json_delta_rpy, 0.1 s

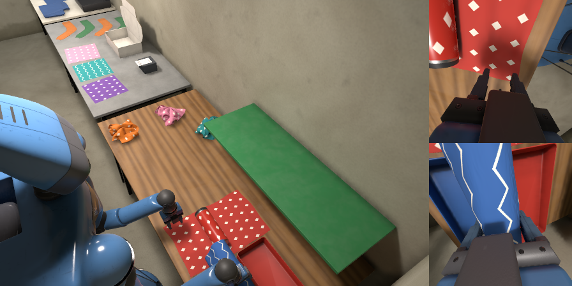R 468 -293 131, 34 0 -94, 94 -1 34, 76. L 377 107 56, 10 0 -99, -99 1 -10, 48. Base. Camera 135 -597 1348, 38 59 -72, 85 -52 2

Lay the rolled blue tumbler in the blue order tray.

{"right": {"grip": 0.72}}
